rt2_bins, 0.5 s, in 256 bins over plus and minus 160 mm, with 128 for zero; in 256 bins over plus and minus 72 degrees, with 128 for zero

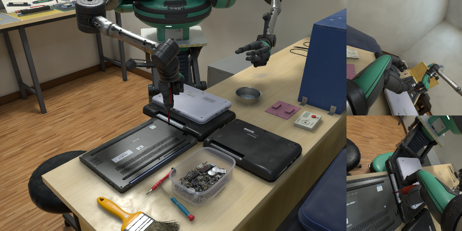R 490 -69 95, 10 6 -99, -99 13 -9, 9, tips 16 33 124, 24 58 125, 6 56 125, -10 43 56, -22 42 51. L 363 212 207, 37 -93 -2, -93 -36 -3, 42, tips 15 -18 124, 23 -75 126, 6 -75 125, -10 -40 66, -21 -39 60. Base. Camera 1373 -137 584, -85 8 -51, 11 99 -2

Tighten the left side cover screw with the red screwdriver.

0 128 127 128 128 128 38 253 128 128 128 128 128 128 128 127 127 128 128 128 128 128 128 128 128 128 128 128 128 143 128 128 128 128 128 128 128 128 128 128 128 128 128 128 128 128 128 128
